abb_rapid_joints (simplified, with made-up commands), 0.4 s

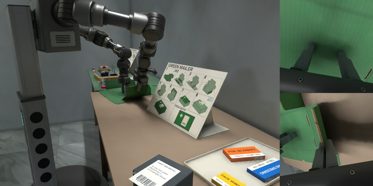R joints 78 37 -112 101 -39 -5 -26, 485 -161 867, 5 43 -90, -10 -90 -43, 2. L joints 72 2 -110 69 -65 -10 -28, 504 47 795, 0 0 -100, -10 -99 0, 50. Torso joints 827. Base. Camera -247 -1273 1200, 54 80 -26, 83 -56 -2
T_ROB_R: MoveAbsJ [78.0,37.3,-112.1,101.2,-39.1,-4.5,-25.6], v10, fine, tool0;
T_ROB_R: g_MoveTo 1.9;
T_ROB_L: MoveAbsJ [71.7,1.6,-109.9,68.7,-64.8,-9.7,-27.8], v10, fine, tool0;
T_ROB_L: g_MoveTo 50.4;
Set_torso [826.6];
Set_base [0.0,0.0,0.0];

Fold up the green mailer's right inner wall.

T_ROB_R: MoveAbsJ [81.7,28.7,-117.1,98.4,-49.9,-8.4,-17.3], v100, fine, tool0;
T_ROB_R: g_MoveTo 0.0;
T_ROB_L: MoveAbsJ [72.5,1.9,-109.4,69.9,-65.6,-9.7,-27.2], v30, fine, tool0;
